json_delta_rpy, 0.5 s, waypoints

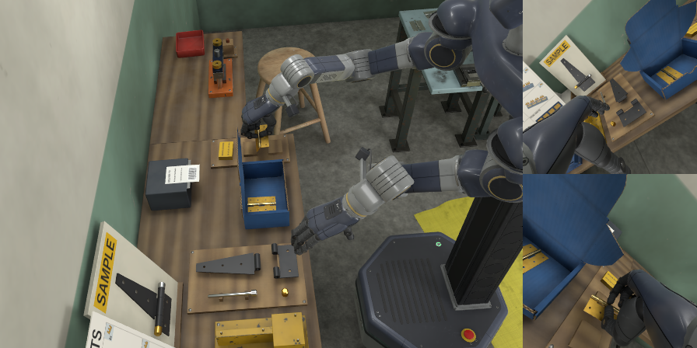R 585 -174 71, 1 -1 -100, 100 6 1, 0, tips 18 36 107, 19 54 108, 7 44 67, -10 40 60, -21 40 54. L 455 233 156, 0 0 -100, -100 0 0, 96, tips 15 12 123, 21 -106 124, 4 -106 125, -13 -107 122, -28 -104 102. Base. Camera 574 840 1102, 1 -65 -76, -100 5 -5

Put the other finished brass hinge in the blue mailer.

{"right": {"position": {"x": -30.8, "y": 59.8, "z": 29.6}, "rotation": {"roll": -6.7, "pitch": -0.7, "yaw": 36.5}, "grip": 0.01, "thumb": {"thumb_x": 0.3, "thumb_y": 6.7, "thumb_z": -3.3}, "index": {"index_x": 0.3, "index_y": -6.1, "index_z": -3.3}, "middle": {"middle_x": 0.1, "middle_y": 1.0, "middle_z": -3.8}, "ring": {"ring_x": 0.1, "ring_y": 1.6, "ring_z": -3.3}, "little": {"little_x": 0.1, "little_y": 1.8, "little_z": -3.2}}, "left": {"position": {"x": 0.0, "y": 0.1, "z": -0.1}, "rotation": {"roll": -0.1, "pitch": 0.0, "yaw": 0.0}}, "base": {"forward": -0.1, "left": 0.2, "turn_left": 0.0}}
